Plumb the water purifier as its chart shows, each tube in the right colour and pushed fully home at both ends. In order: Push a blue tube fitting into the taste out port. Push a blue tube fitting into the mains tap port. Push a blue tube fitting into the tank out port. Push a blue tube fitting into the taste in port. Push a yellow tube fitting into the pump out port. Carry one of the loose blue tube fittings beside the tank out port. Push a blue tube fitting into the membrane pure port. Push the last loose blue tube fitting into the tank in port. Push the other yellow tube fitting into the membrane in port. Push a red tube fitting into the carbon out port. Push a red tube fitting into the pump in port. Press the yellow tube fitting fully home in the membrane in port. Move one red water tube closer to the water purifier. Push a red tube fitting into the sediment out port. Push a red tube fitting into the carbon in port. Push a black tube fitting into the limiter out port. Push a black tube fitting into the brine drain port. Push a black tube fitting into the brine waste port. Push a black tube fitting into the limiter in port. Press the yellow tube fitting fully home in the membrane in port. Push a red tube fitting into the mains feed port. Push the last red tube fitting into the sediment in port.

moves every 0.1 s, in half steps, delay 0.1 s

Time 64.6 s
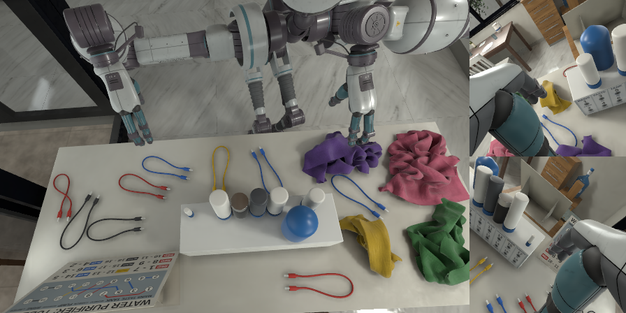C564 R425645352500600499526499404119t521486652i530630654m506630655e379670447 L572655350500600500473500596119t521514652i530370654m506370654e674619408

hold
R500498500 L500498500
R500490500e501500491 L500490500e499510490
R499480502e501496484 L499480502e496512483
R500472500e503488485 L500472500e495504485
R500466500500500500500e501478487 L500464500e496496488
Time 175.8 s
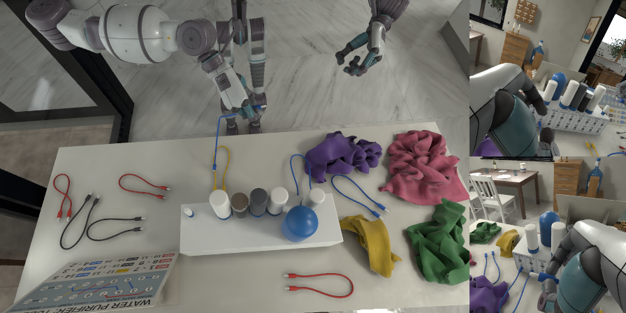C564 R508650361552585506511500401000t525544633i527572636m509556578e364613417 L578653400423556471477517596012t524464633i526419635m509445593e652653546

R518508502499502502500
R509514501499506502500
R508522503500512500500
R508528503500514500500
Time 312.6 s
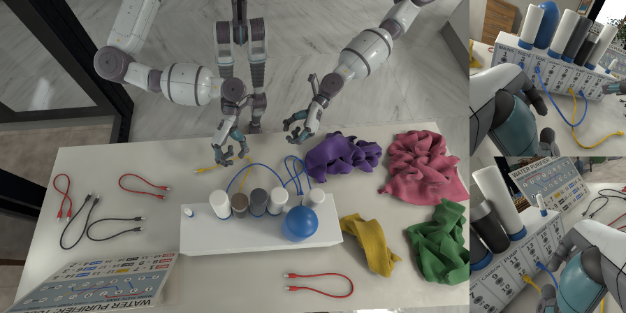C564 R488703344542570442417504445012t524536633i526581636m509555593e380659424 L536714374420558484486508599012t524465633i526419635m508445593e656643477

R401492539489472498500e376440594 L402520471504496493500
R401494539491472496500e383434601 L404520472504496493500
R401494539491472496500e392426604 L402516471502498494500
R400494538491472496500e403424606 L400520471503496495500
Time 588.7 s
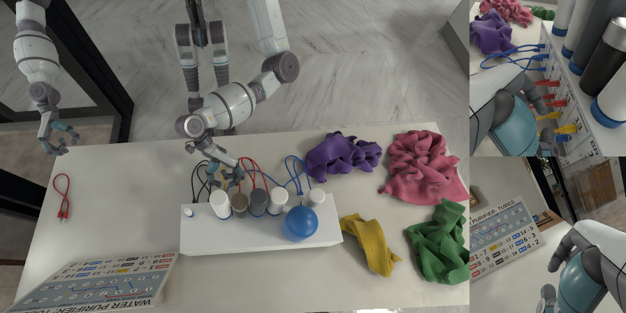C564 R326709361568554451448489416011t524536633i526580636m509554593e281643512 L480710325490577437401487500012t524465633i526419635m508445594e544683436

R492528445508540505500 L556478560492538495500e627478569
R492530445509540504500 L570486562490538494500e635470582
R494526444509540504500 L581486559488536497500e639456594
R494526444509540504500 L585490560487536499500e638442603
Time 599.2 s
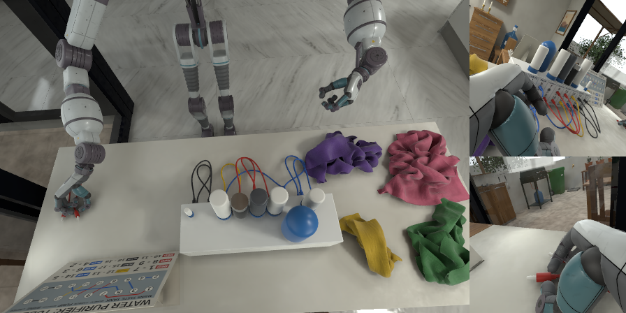C564 R326740308513571430405488470005t526541633i526579635m509554593e318682462 L572695400411543489496517598012t524465633i526419635m508445593e606645537

Rt499504500
hold
hold
Rt498503500
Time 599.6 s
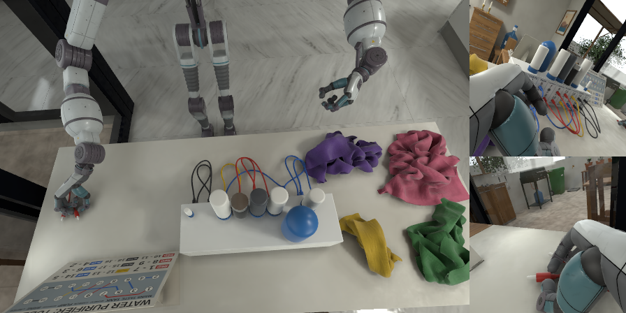C564 R326740308513571430405488470002t526544634i526579635m509554593e317682462 L572695400411543489496517598012t524465633i526419635m508445593e606645537

hold
Rt499503499
Rt499503499
hold
R494506498t499503500
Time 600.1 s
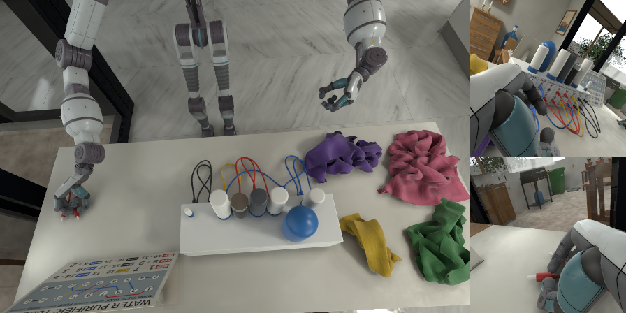C564 R326740308513571430405488470000t526547633i526579635m509554593e317682462 L572695400411543489496517598012t524465633i526419635m508445593e606645537

R491504499
hold
Rt499503500
Rt499498500
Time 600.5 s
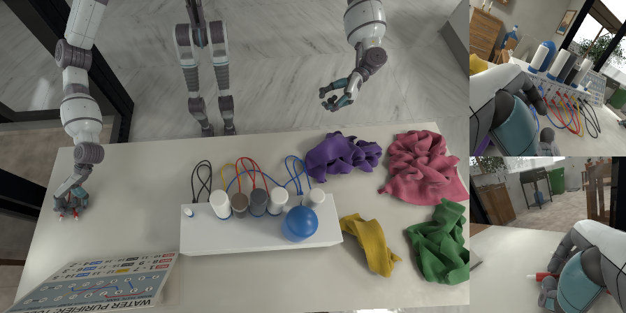C564 R325740308513571430405488470000t526549633i526579635m509554593e317682462 L572695400411543489496517598012t524465633i526419635m508445593e606645537

Rt499502498i500496499m500500499
Rm500500498
R498504499m500500497
hold
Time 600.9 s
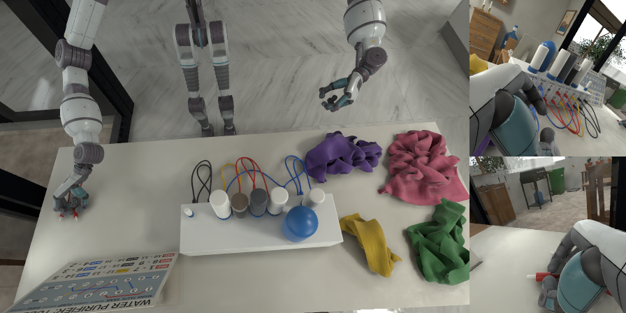C564 R325740307513571430405488470000t525549633i526578635m509554591e317682462 L572695400411543489496517598012t524465633i526419635m508445593e606645537

Rt499503498i500496498m500500498
Rt500504498i501496498m500500498
Ri501495498
Rt500505497m500500498
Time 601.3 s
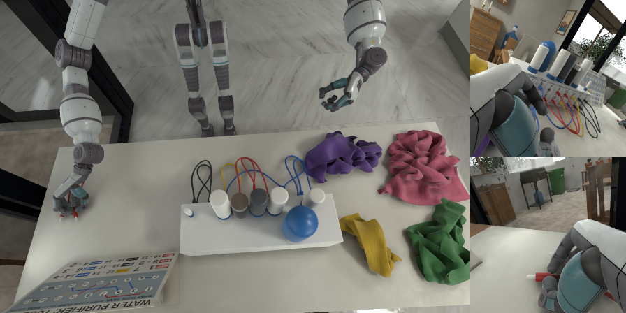C564 R325740307513571430405488470000t525548633i526578635m509554589e317682462 L572695400411543489496517598012t524465633i526419635m508445593e606645537

Rt500506497i501494498
hold
Rt500507497i501493497m500500499
hold
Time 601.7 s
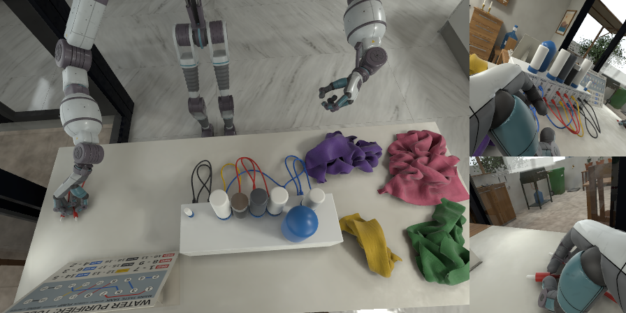C564 R325740307513571430405488470000t526548633i526577635m509554587e317682462 L572695400411543489496517598012t524465633i526419635m508445593e606645537

R500498500t500508496i501492497m500500499
R500484500
R498464496499498497500t500510495i501491496m500500498e481482500
R495442492500496496500i502490495m500500497e472468496
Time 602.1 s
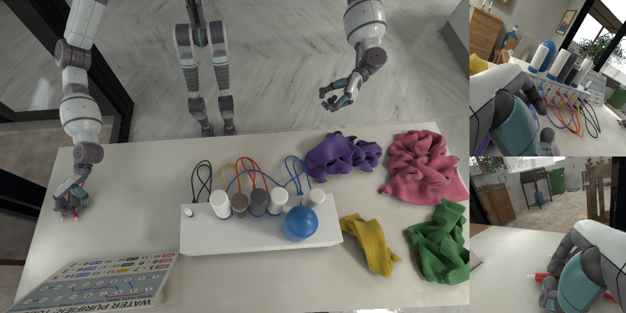C564 R325739308513571430405488470000t525548633i526577635m509554586e317682462 L572696400411543489496517599012t524465633i526419635m508445593e606645537

R491432487503494492500t501511495m500500496e467462493
R490430482505492489500m500500496e466458490
R489436481506492487500t502512493i502489494e468458487
R490442482505492489500t502512493i502487494m500501498e474462488
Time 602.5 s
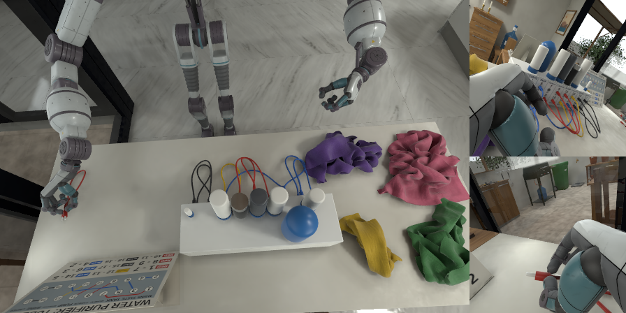C564 R324724304520571432406494466000t524549633i526577635m509555581e309672460 L572695400411543489496517598012t524465633i526419635m508445593e606645537

R493464488505494492500t502513493e482472491
R496484495t502514492e491486496
Rt502511494i502489495e496496500
R500500500t502510494i502490495m500500499
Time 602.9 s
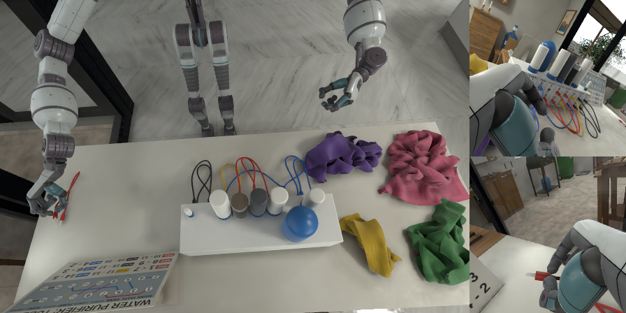C564 R323717302526571435407500463000t524549633i526577636m509556580e306669459 L572695400411543489496517598012t524465633i526419635m508445593e606645537

hold
hold
hold
hold
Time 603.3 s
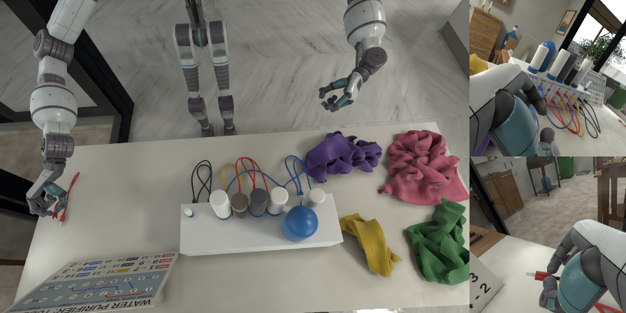C564 R323717302526571435407500463000t524549633i526577635m509556579e306669459 L572695400411543489496517598012t524465633i526419635m508445593e606645537

R505520508498502499500
R510538514498504499500
R516560520498508499500t502511494i502489495
R516566522497510501500t502510494i502490495e526536512
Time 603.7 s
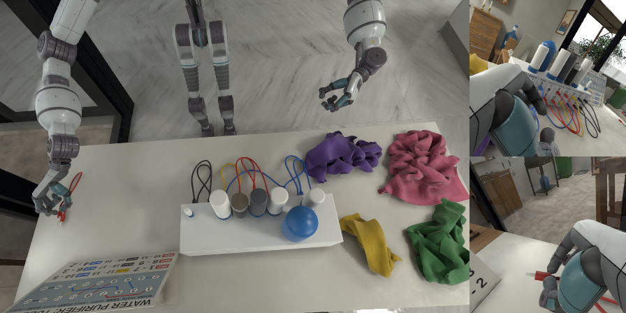C564 R324724305525570433406500466000t524549633i526577636m509556579e309673461 L572695400411543489496517598012t524465633i526419635m508445593e606645537

R523576524499508502500t502511494i502489495
R524568518497506501500m500500499
R526556512498504499500t501510494i501490495
R520540506
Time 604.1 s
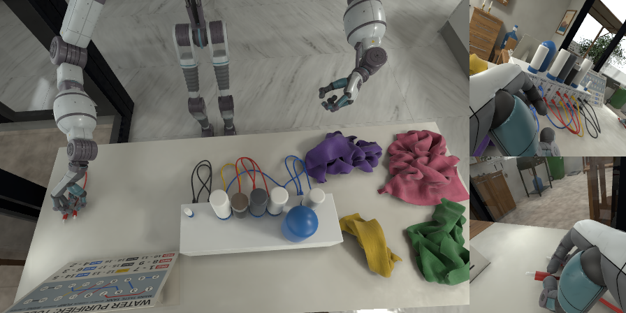C564 R328737308522570432405500470000t524549633i526577636m509556579e314679463 L572695400411543489496517599012t524465633i526419635m508445593e606645537

R513524501i502490495
R506516502
Rt502512494i502488494
R502510501t502514493i503486493
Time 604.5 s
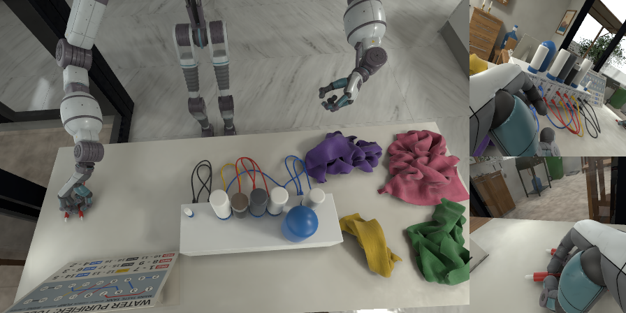C564 R331741309521569431405500470000t524550633i526577635m509555578e317683463 L572695400411543489496517598012t524465633i526419635m508445593e606645537

Rt502516491i503484491
Rt503518490i504482490
Rt503518489i504481490
R500506500t502511493i503485493m500500504
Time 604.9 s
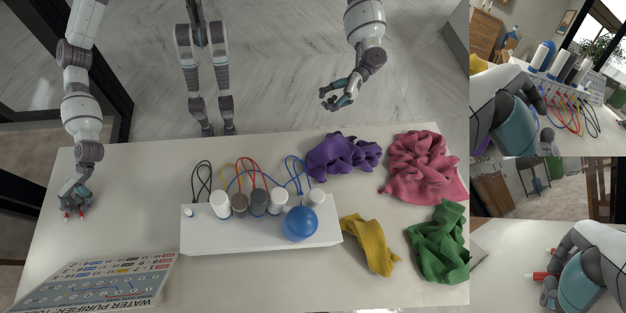C564 R331741309521569431405500470000t525550633i529578636m509556578e317683463 L572696400411543489496517599012t524465633i526419635m508445593e606645537

R501502498t499498498i499493496m500497506
Rt499489501i498500499m500500509
Rt499487502i499502500m500500512
R500502496503496499500t499489502i498504501m500502511e493488493
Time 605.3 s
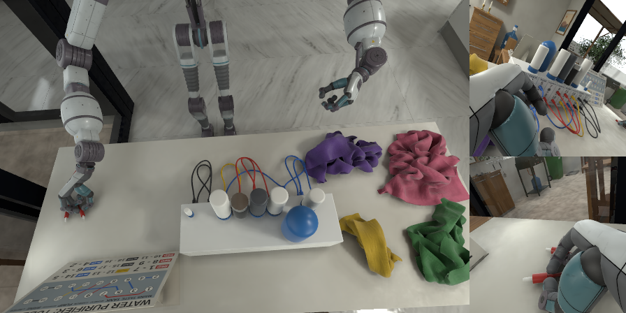C564 R331741309521570431405500470004t524541633i527577635m509553587e317683463 L572695400411543489496517598012t524465633i526419635m508445593e606645537

R501504491504490500500t500496500m499502510
R500506488504488500500i499501500m499502508
R502506489504488500500
Rt500501500m500502504
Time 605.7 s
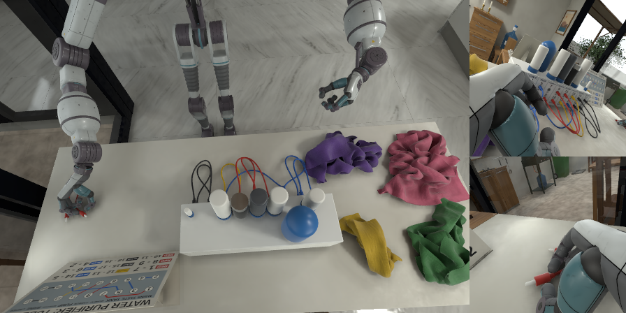C564 R332741308524572435406499465010t524537633i526580636m508554595e316680461 L572695400411543489496517598012t524465633i526419635m508445593e606645537

Ri500499499
R499506497m500501502
Rm500501501
Ri500498500m500501500
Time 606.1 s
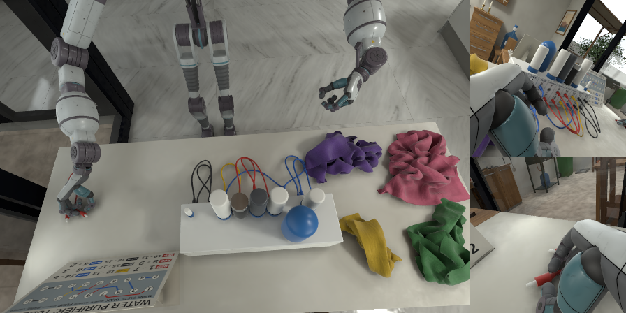C564 R332741307525572436407499463009t524538633i526580635m508554596e315679461 L572695400411543489496517598012t524465633i526419635m508445593e606645537

hold
Rm500501499
hold
hold
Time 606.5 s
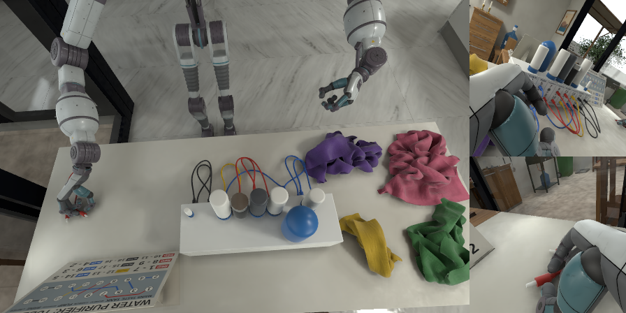C564 R332741307525572436407499463009t524538633i526579635m508555594e315679461 L572695400411543489496517598012t524465633i526419635m508445593e606645537

R500504496501490498500m500499500
R500504496501482498500
R500502493503476499500i500499499
R500502493503472499500
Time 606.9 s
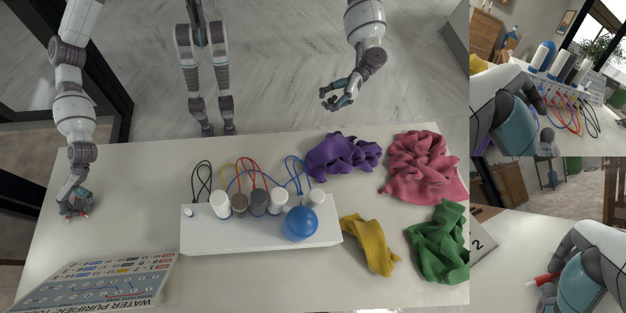C564 R332741307531573440411500454008t524538633i526578635m508554593e312676460 L572695400411543489496517598012t524465633i526419635m508445593e606645537

R498502492503468499500
R500504493503466499500e468450484
R498502492502468501500i500501501
R497504493502470501500
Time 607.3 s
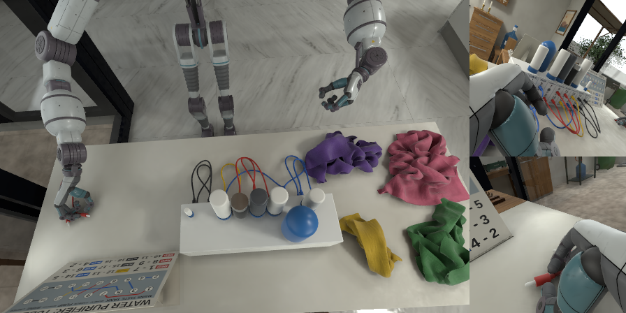C564 R333740305543575449424499435008t524538633i526578635m508554593e306667457 L572695400411543489496517598012t524465633i526419635m508445593e606645537

R498506496503476499500
R497506498503482499500
R498508499503488499500i499501500m500501501
R498510499
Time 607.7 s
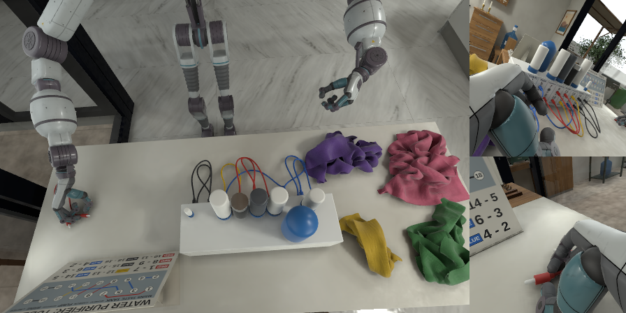C564 R333741305548576456433499426008t525538633i526578635m508554593e304662455 L572695400411543489496517598012t524465633i526419635m508445593e606645537

hold
hold
Ri499500501
Rt499499500
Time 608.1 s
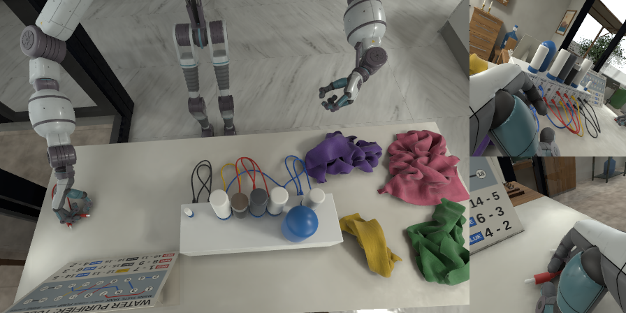C564 R333741305548576457434500425008t525538633i526579635m509554592e304660454 L572696400411543489496517598012t524465633i526419635m508445593e606645537

hold
hold
Rt498499501m500501502
Rt499501500i500498500m500501501
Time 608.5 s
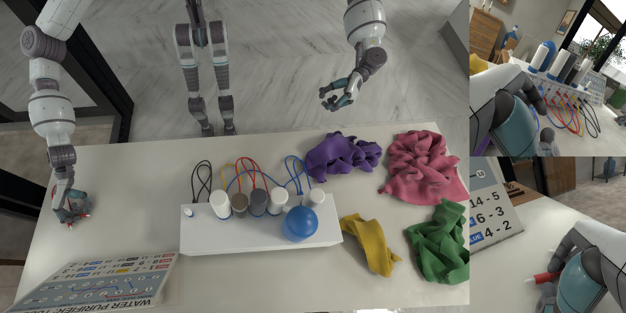C564 R333741305548576457434500425008t525538633i526579635m509554592e304661454 L572696400411543489496517598012t524465633i526419635m508445593e606645537

Rt499504500i500495500
R498508499i500499500m500500501
hold
Rt500502499i501496498
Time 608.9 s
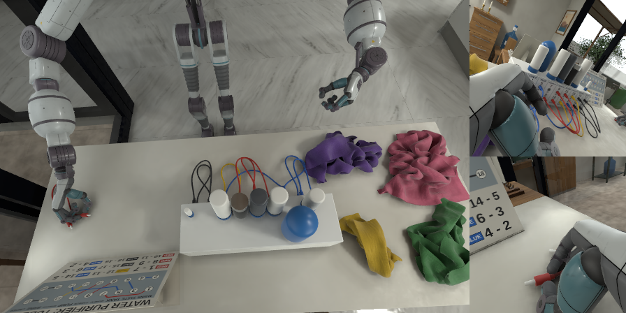C564 R333741305549576457434500425004t525541633i526577636m509554592e304660454 L572696400411543489496517598012t524465633i526419635m508445593e606645537

Rt501510495i503487494m500500497
Rt502517491i504481490m500500496
R500506500t502519490i503480489m500500496
Rm500500496
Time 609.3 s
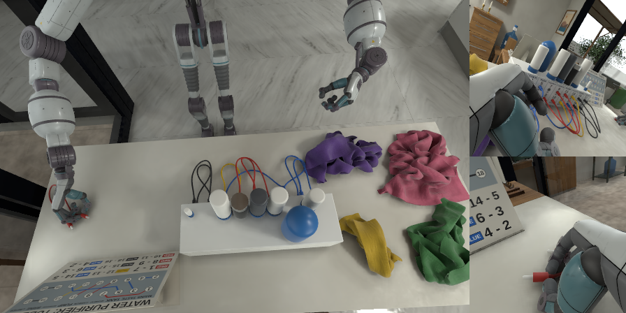C564 R332741305549576457434500425000t525544631i529573634m509554588e304660453 L572695400411543489496517598012t524465633i526419635m508445593e606645537

Rt503518491i501480488m500500496
Rt503519491i501479488m500500496
Rm500500496
Rt503519491i503482491m500500496
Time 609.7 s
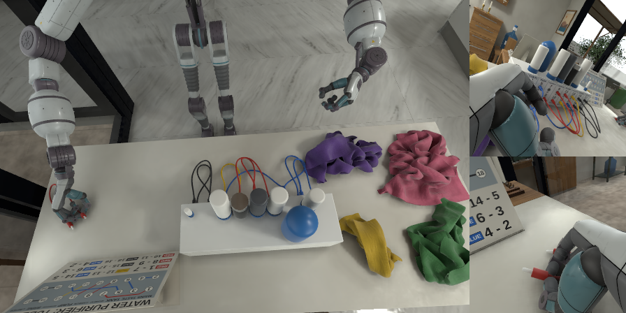C564 R333741305549576457434500425000t524546631i528568633m509554583e303660453 L572695400411543489496517598012t524465633i526419635m508445593e606645537

hold
R500504500t503519490i504482490m500501498
R500500500502500504500
R504496500506502509500
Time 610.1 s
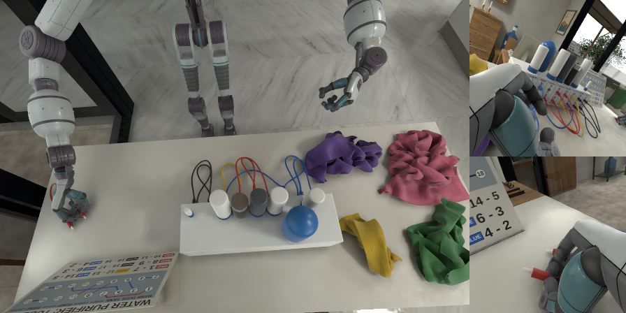C564 R333741305548577458434500425000t524547632i528568634m509555580e303660453 L572695400411543489496517598012t524465633i526419635m508445593e606645537

R518494505510508511500t504520489i504481489m500501499
R537494509511514509500t503517491i503484491
R551498516509518508500t502513494i502487494m500501498e516522498
R559498516506522506500t502515493i502486493
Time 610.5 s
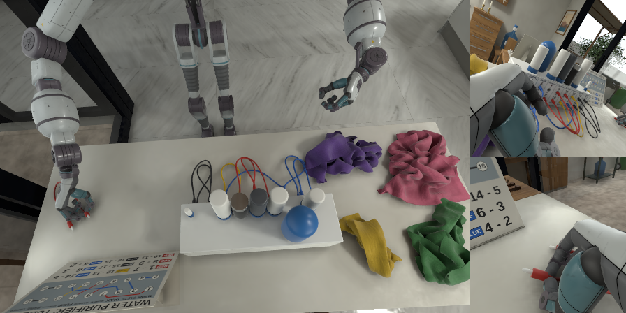C564 R339740307539582459428500431000t523546632i527568634m509556578e305662453 L572695400411543489496517598012t524465633i526419635m508445593e606645537

R561500516506522506500t503517491i503484491
R561502516506522506500t504520489i503482489m500500501
R562502514507522504500t505521488i501481487
R560502515507522504500e536528481
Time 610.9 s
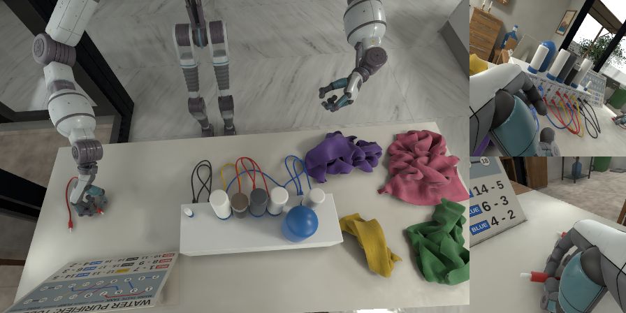C564 R351740310530585457417500444000t522547632i528568635m509556578e312670452 L572695400411543489496517598012t524465633i526419635m508445593e606645537

R549504512505518503500e531522482
R537506509503514502500e526518486
R517506506t506519490i504482489
R506502502502502501500t505516492i503485492m500500499
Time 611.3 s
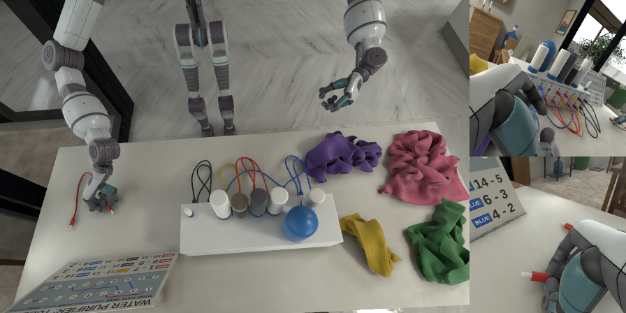C564 R359741312524586456412500452000t522547632i528568634m509556578e316673450 L572695400411543489496517598012t524465633i526419635m508445593e606645537

Rt504512494i502489494m500501498
Rt504509496i502491495
Rm501500500
Rt504512495i502489494m500499501
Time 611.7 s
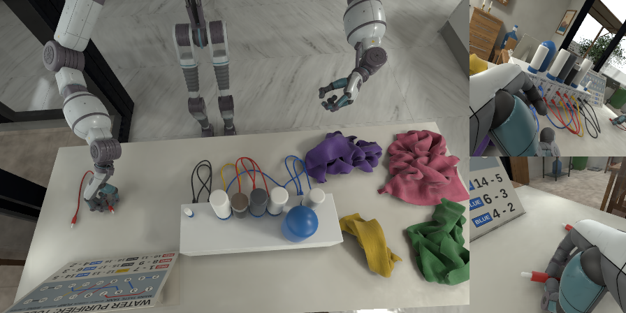C564 R359741312524587456412500453000t522547632i528568635m509557577e317673449 L572695400411543489496517598012t524465633i526419635m508445593e606645537

Rt504514493i502486492
Rt505516492i503485491m500500501
Rt505513493i502488492m500500502
Rt503503498i499498497m500499507
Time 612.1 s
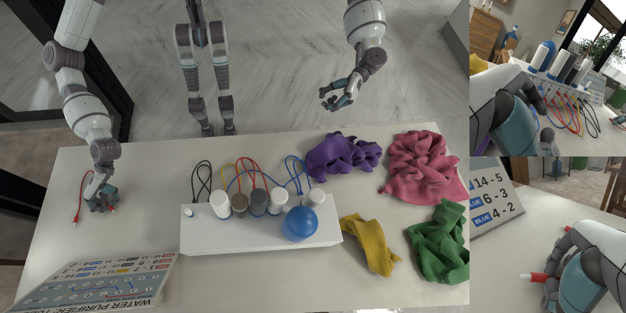C564 R359741312524587456412500453000t522547632i529568635m509556578e317673449 L572695400411543489496517598012t524465633i526419635m508445593e606645537

Rt502492500i497509500m500498512
Rt501489501i495513500m500500509
Rt502488502i497513501m500500507
Rt501491502i498507501m500500504
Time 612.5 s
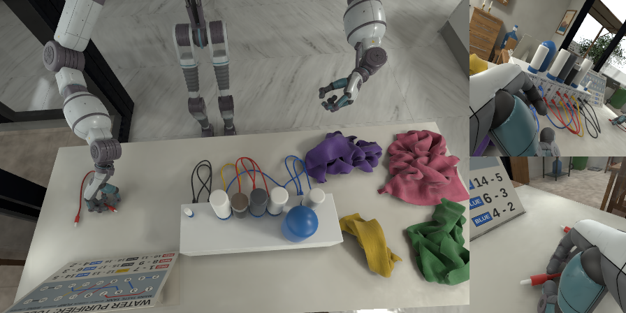C564 R359741312524587456412500453009t524537633i526580635m509555590e317673449 L572695400411543489496517598012t524465633i526419635m508445593e606645537

Rt501494501i500501500
Ri500499500
Rt499500499
Rt500507498i501495498m500500498
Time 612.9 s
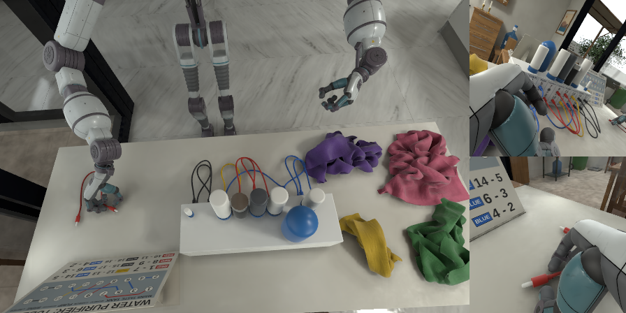C564 R359741312524587456412500453015t525532633i526581635m509554592e317673449 L572695400411543489496517598012t524465633i526419635m508445593e606645537

R500490500t500512496i501491496m500499496
R499476502t501513496i502490496
R494462510t499497502i499504502m500500502
R488458523m500500503
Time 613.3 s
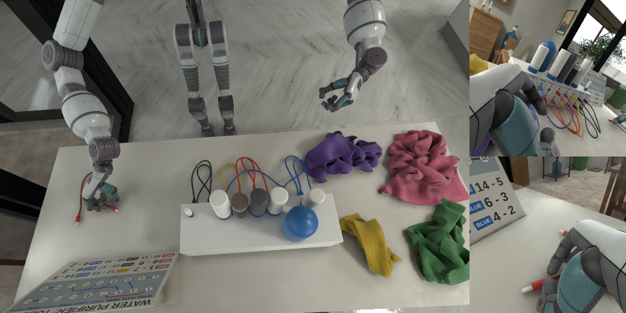C564 R358737313524587456412500453000t525544630i527573632m509553590e315672450 L572695400411543489496517598012t524465633i526419635m508445593e606645537

R485464531m500501503
R483474530
R490486520
R496492507
